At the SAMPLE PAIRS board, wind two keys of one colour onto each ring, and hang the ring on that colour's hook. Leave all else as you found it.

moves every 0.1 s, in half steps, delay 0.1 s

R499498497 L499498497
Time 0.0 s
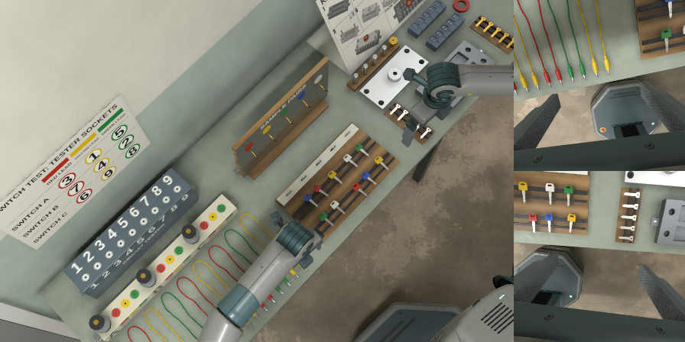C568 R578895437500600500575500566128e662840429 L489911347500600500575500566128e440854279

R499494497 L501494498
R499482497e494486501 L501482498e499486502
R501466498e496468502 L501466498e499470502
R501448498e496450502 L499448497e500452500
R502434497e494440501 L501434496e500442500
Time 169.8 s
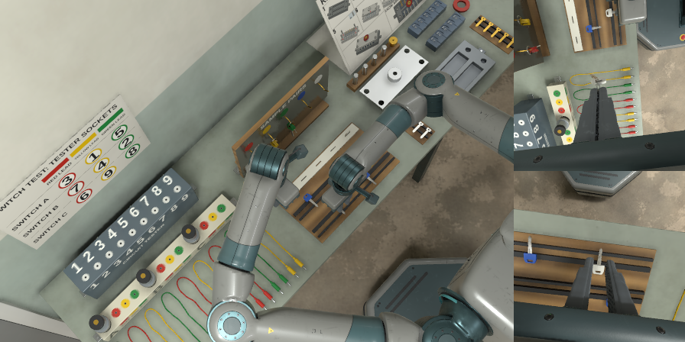C568 R522934394500600499429500429020e583875452 L477871379500600500571500429001e458823299

hold
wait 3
R504498501 L506498502
hold
hold
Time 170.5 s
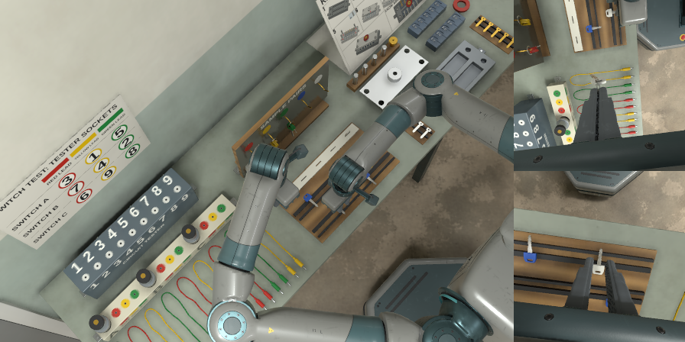C568 R522934394500600500430500429020e583875452 L477871379500600500571500429001e458823299

hold
hold
R503514499
R501530498
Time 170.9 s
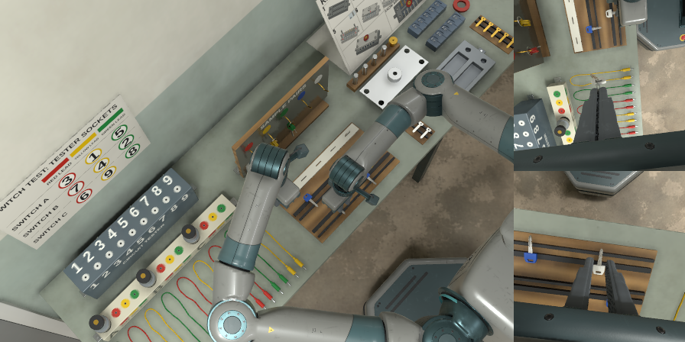C568 R522934394500600500430500429020e583875452 L478871379500600500571500429001e458823299

R499548497
R501554496
R501550498
R503538499
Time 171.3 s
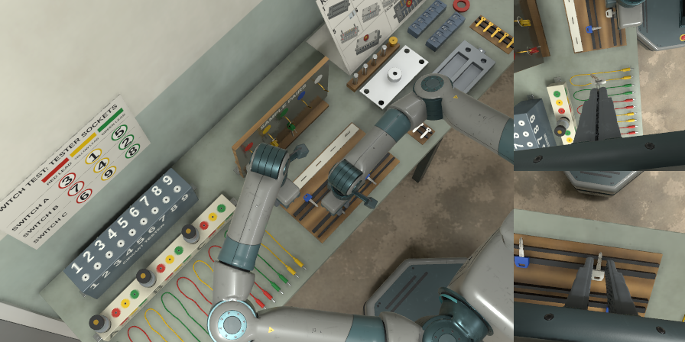C568 R521941394501600500430500429020e584878451 L478871379500600500571500429001e458823299

R503522499
hold
R503502499
hold
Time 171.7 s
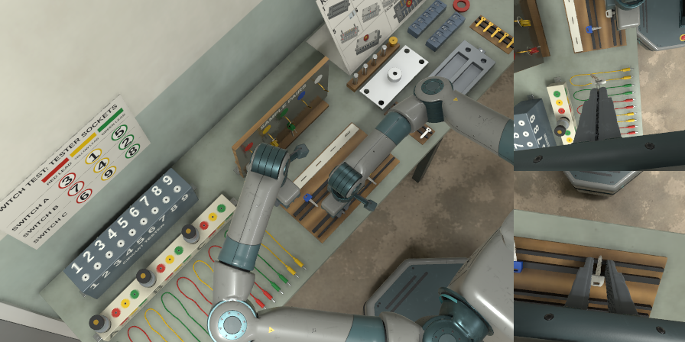C568 R521945393500600500430500429020e585881450 L478871379500600500571500429001e458823299

hold
R503502499500500500480
hold
hold
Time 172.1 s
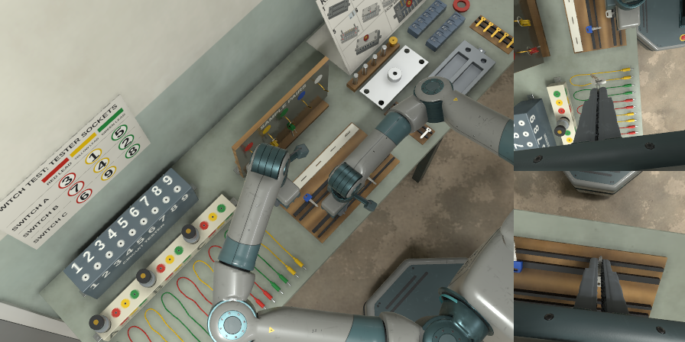C568 R521945393500600500430500429006e585881450 L478871379500600500571500429001e458823299

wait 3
R503482499 L510496510
R504458501500502500500 L521496519
R505418506493506500500 L537496535
R509390511483514500500 L551498547
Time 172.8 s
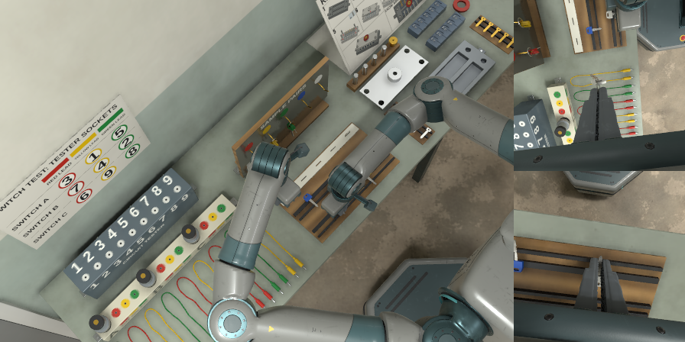C568 R521943393500600500429500429006e584880450 L479871380500600500571500429001e458823301

R517378521461526500500 L563498560e512490571
R522378532445538499500 L571498570e517488582
R525388541431546499500 L575498575e521488590
R526396544426550498500 L576498576e525494592
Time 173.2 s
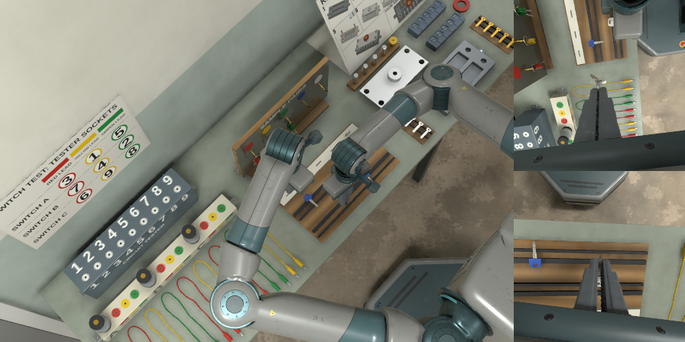C568 R524923397498598479419486442006e595875460 L489871390500600500571500429001e461820315

R523402545426552498500 L571498570e526494586
R518404544426552498500 L562498559e525494573
R512402542426552498500 L547496544
R508398542425552500500 L534496532
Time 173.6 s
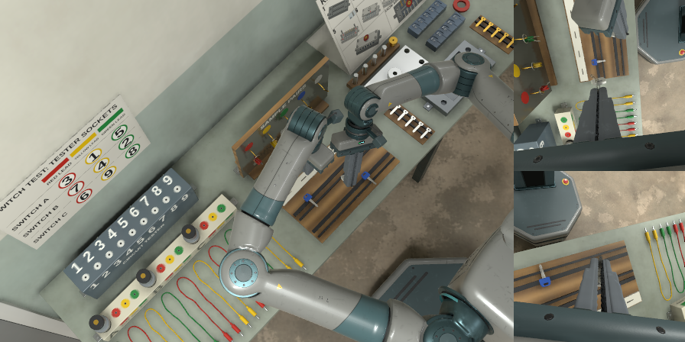C568 R527909403489584447408471473006e610878466 L499871401500600499571499429001e464819325

R500392539426554498500 L519498518
R491384538426554498500
R479376531426554498500
R468368526426556498500 L502498497
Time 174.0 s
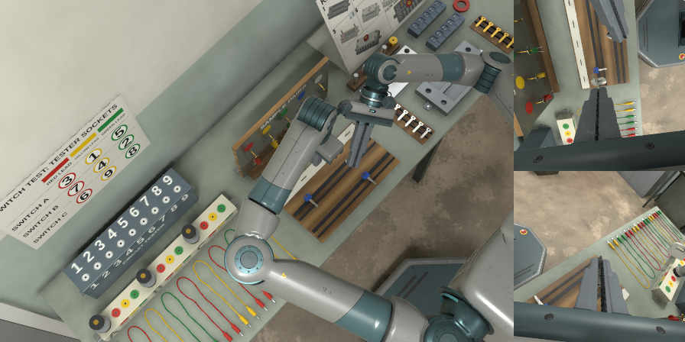C568 R527891410469558424406468514006e627884469 L503871405500600499571500430001e466819330

R453360519425556497500
R442356511426556498500
R432368500431550499500
R429390488438542502500
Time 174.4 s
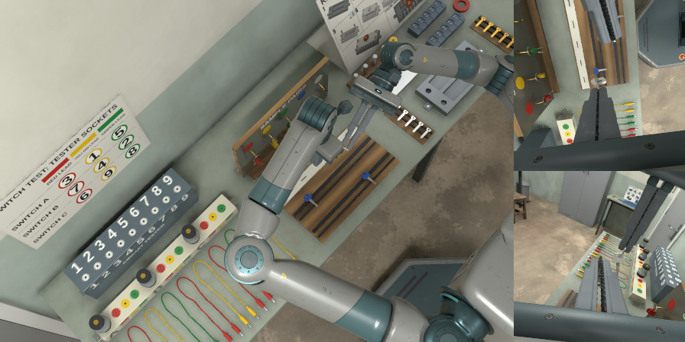C568 R519867415442522422419486556006e635889468 L503871405500600500571500429001e466819330

R436430473453528505500
R449466468471516507500e466542468
R470492473e473534472
R485498483495502504500e484522482
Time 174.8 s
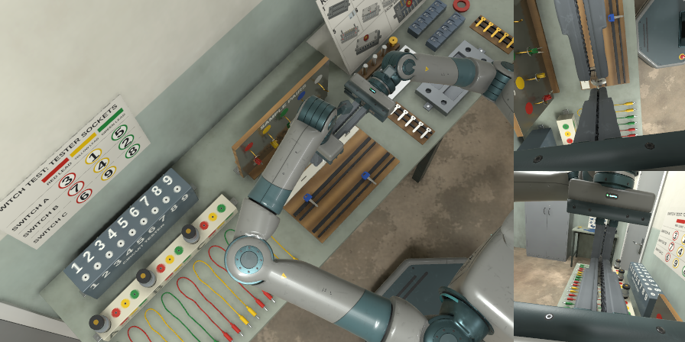C568 R509856411430502428428500570006e631894464 L503871405500600500571500429001e466819330

Re490508493
hold
hold
hold
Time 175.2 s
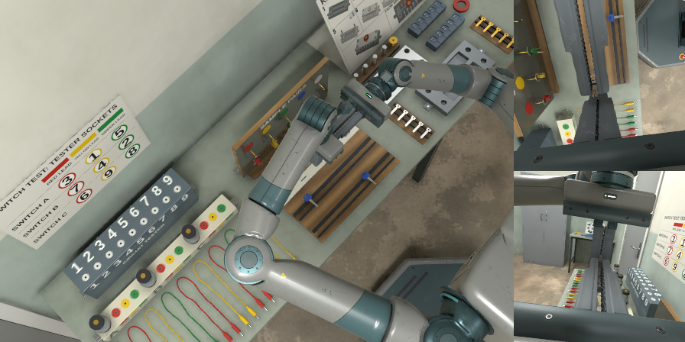C568 R508856410430500429429500570006e631895463 L503871405500600500571500429001e466819330

hold
hold
R501500496 L499498497
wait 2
R492500490
R487500484
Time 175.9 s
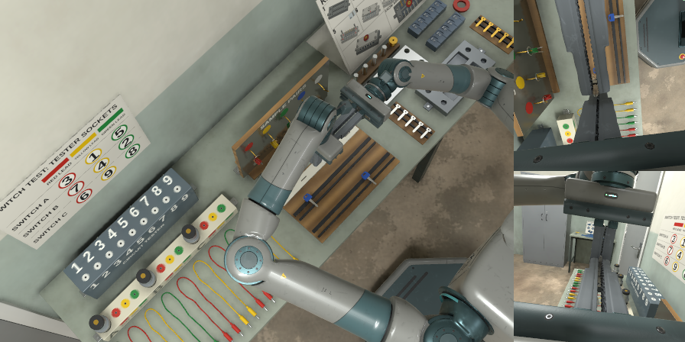C568 R508856410430500429429500570006e630895463 L503871405500600500571500429001e466819330

R484504482
R487506484
R492512490
R497514493
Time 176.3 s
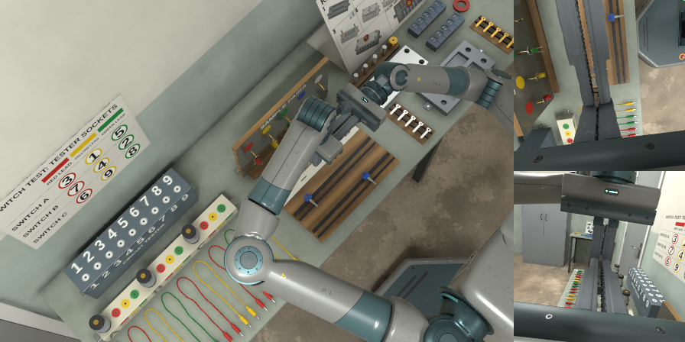C568 R505857407430500429429500570006e628896462 L503871405500600500571500429001e466819330

R502516497
R502516497
R502514497
R501510498
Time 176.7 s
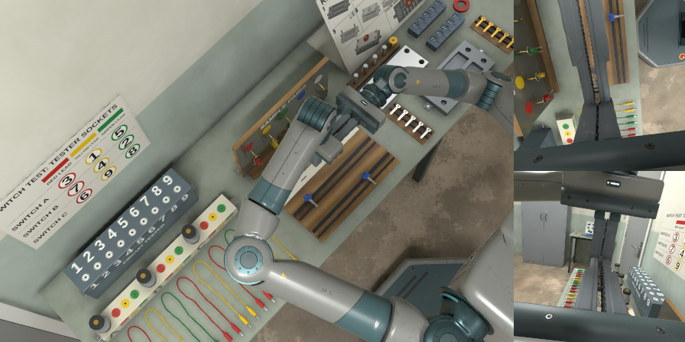C568 R505860407430500429429500570006e628897462 L503871405500600500571500429001e466819330

hold
hold
hold
R503500499
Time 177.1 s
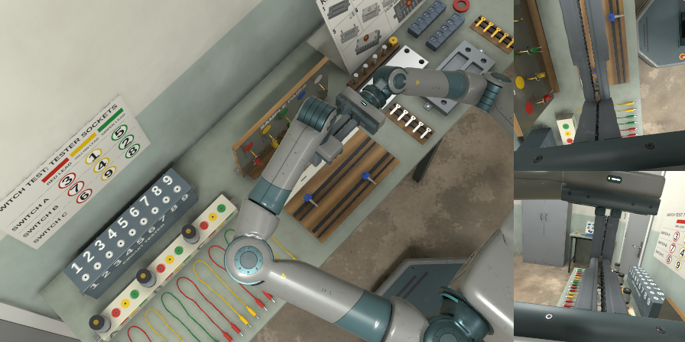C568 R505860407430500429429500570006e629898461 L503871405500600500571500429001e466819330

R504500501 L502496497503500499500
R504498501 L502498497507500493500
L501500498515500486500
L501502498528500473500
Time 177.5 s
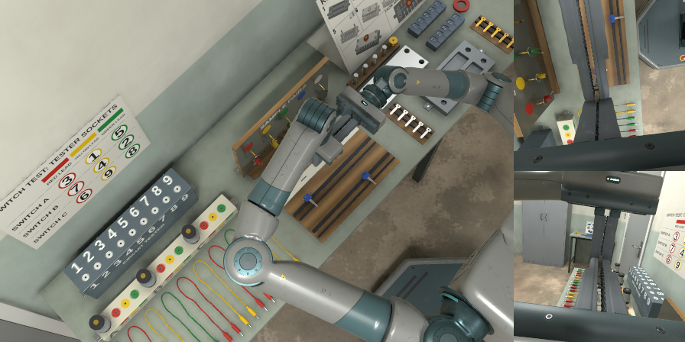C568 R506860408430500429429500570006e629898461 L503871405502600501571500429001e466819329

L501504498539500464500
R499498497 L501506498548498455500
R499496497 L503508499552500448500
L504508501556500446500
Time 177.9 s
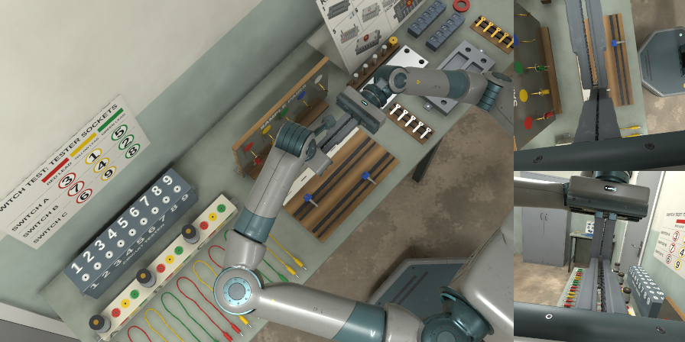C568 R506860408430500429429500570006e629898461 L503872405522595522571500430001e460828316

L508508503557500445500e487620370
L508506503557500445500e498618378
L508504506557500445500
L508504506558500443500
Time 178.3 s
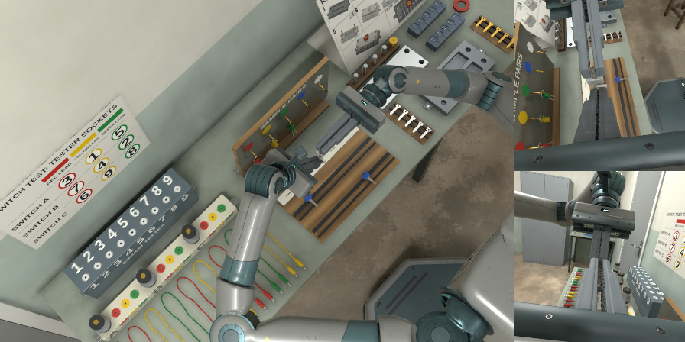C568 R505860408430500429429500570006e629897462 L504874406549573548571500429001e457847295

L510502507558500443500
L510502507558498443500
L509500508557498445500
L509500508557498445500
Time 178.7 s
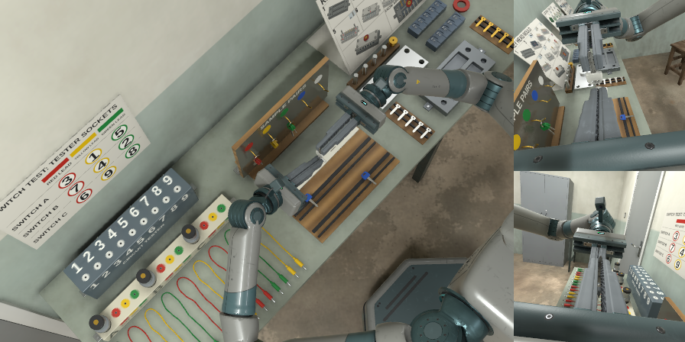C568 R505860407430500429429500570006e629897462 L505874407567530567571500429001e463874279

L510498510557500445500e579664498
L510498510558500443500e601680523
L510496510558500443500e630694550
L510496507556498446500e650692571
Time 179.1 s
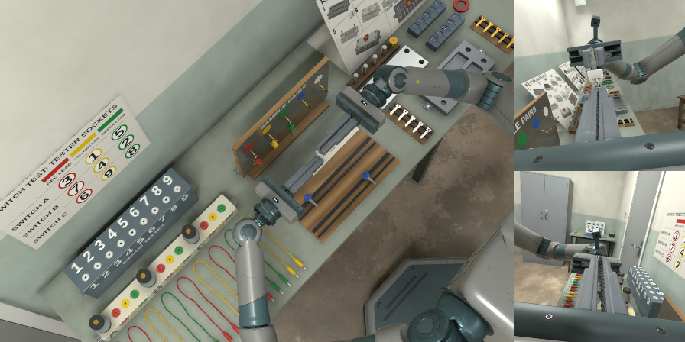C568 R505860407430500429429500570006e629897462 L506874408571492570571500429001e472893278

L509496504550498452500e658670584
L508496503540500462500e641630581
L509496501529500471500e614590575
L506496502518500484500e572550551
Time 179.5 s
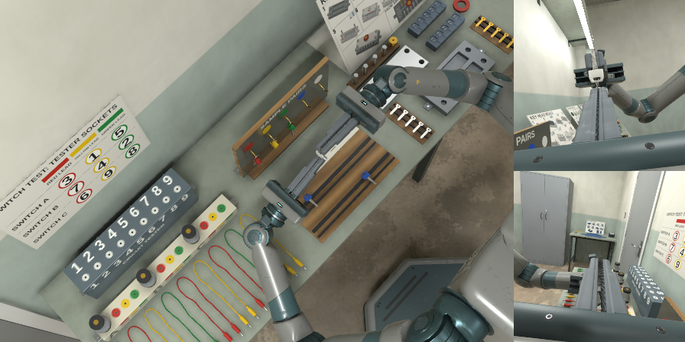C568 R505860408430500429429500570006e629897462 L507874409563457564571500430001e495921288

hold
hold
hold
hold
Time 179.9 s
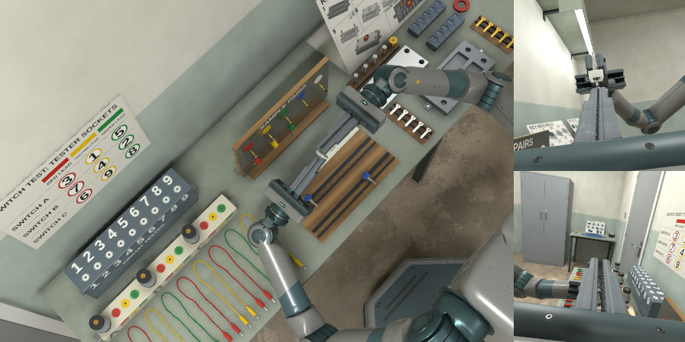C568 R506860408430500429429500570006e629897462 L507874409561450562571500430001e505927294

hold
hold
R504496498 L504498501
hold
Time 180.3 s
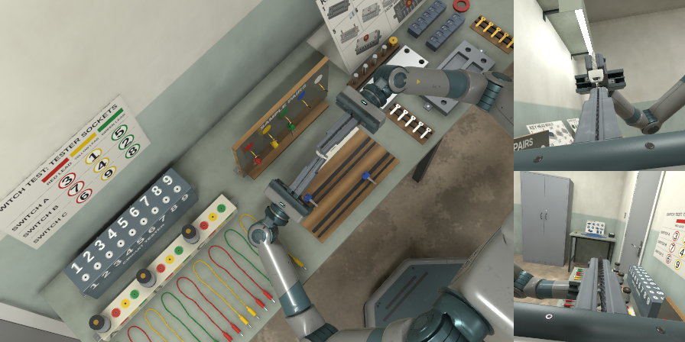C568 R505860408430500429429500570006e629897461 L507874409561450562571500430001e505927294

hold
hold
R501498498499500502500
hold
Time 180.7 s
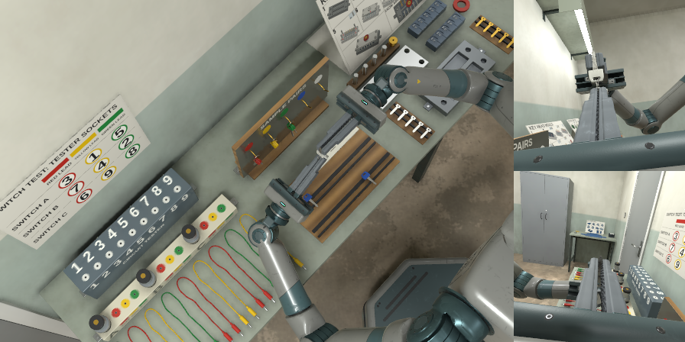C568 R506860408430501429429500570006e629897462 L508873410561450562571500430001e505927294

hold
L501500498500500500515
hold
hold
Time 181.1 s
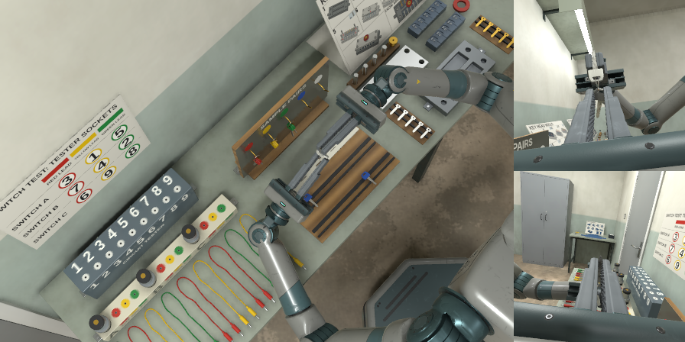C568 R506860408430500429429500570006e629898461 L508874410561450562571500430016e505927294

hold
L502498497496500502500
L502498497489500509500
L501500496479500520500
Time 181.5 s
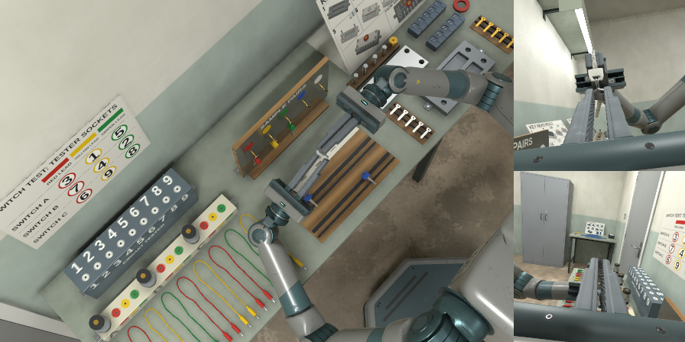C568 R506860408430500429429500570006e629898461 L508874410561451562571500430016e505927294

L499500494469502532500
L496502492457500541500
L494502491450500548500
L494502491447500553500e371362456
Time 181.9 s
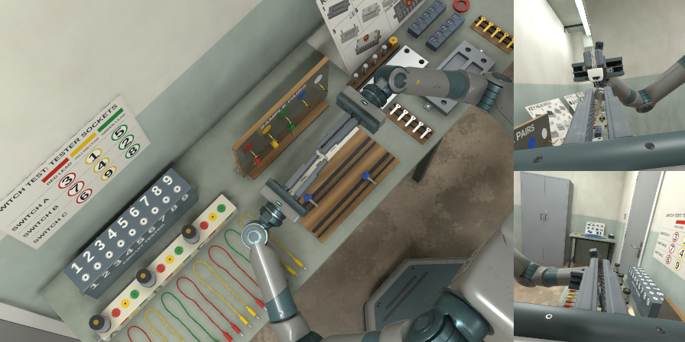C568 R506860408430500429429500570006e629898461 L507874409568474569571500430016e494919288

L495500489443500555500e377348472
L494498491443500555500e387342491
L492498490443500555500
L492498490443500555500
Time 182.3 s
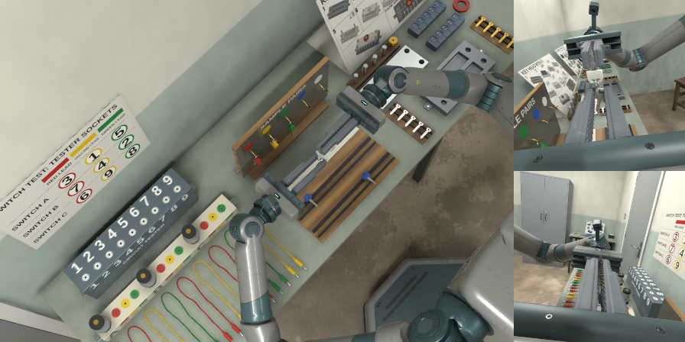C568 R505860408430500429429500570006e629898461 L506874408570517570571500429016e474897282

L492496490442500557500
L494494491442500557500
L494492491442500557500
L496492492442498557500
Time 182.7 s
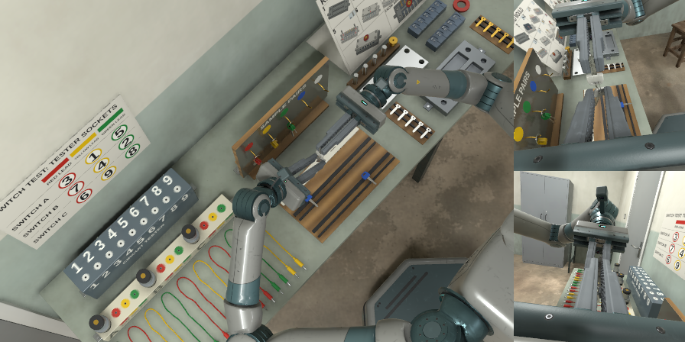C568 R505860408430500429429500570006e629898461 L505874407558559557571500429016e462873289

L495490494443498555500
L495488494443500555500
L496488495443500555500
L499486494446500555500e522374628
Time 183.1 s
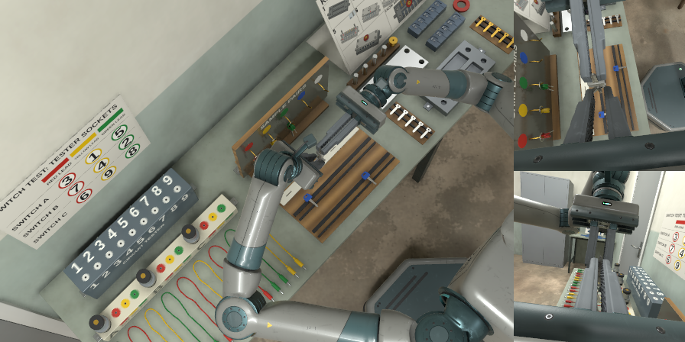C568 R506860408430500429429500570006e629898461 L504873406534588534571499430016e459853307

L501488496448500552500e530364612
L501488496456500543500e532368587
L501492496468500534500e533386566
L499492497478500521500e525420541
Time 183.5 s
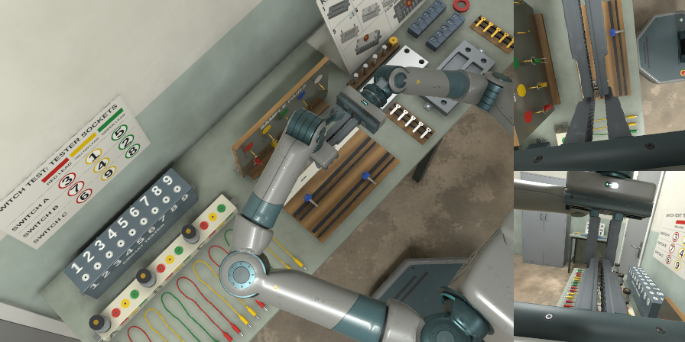C568 R506860408430500429429500570006e629898461 L504872405505600505571500430016e464827328

hold
hold
hold
hold
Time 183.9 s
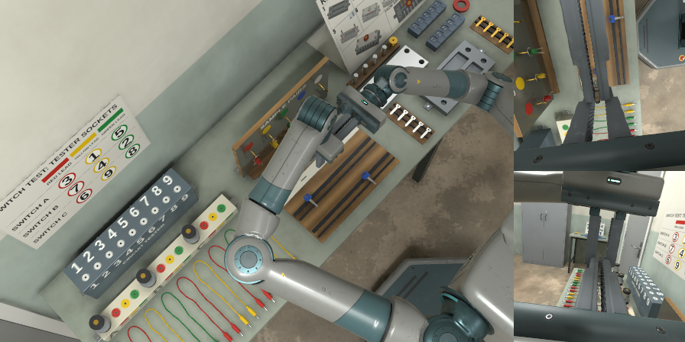C568 R506860408430500429429500570006e629898461 L504871405500600500571500430016e466821331

hold
L502498497500500500484
hold
hold
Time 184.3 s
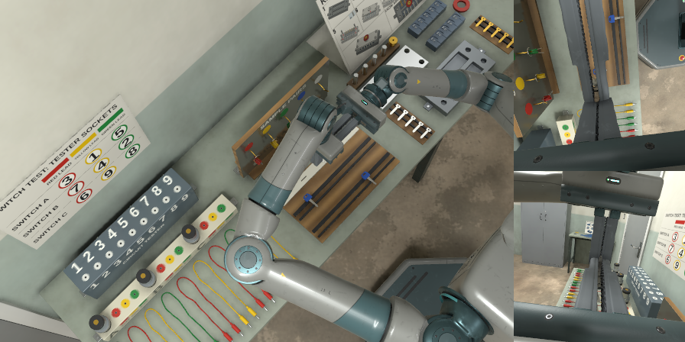C568 R506860408430500429429500570006e629898461 L504871405500600500571500430001e466821331

hold
hold
hold
hold
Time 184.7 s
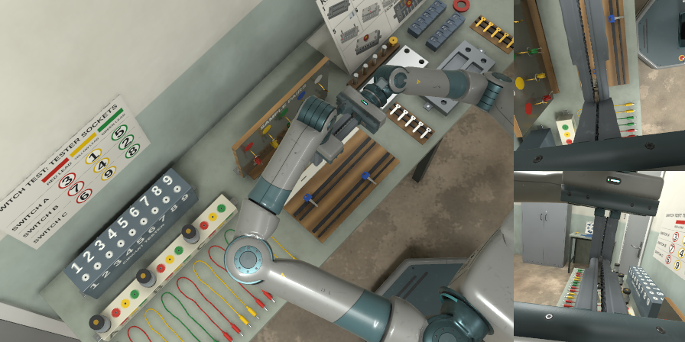C568 R506860408430500429429500570006e629898461 L503871405500600500571499430001e466821331

hold
hold
hold
R504498498 L502500497508500496500
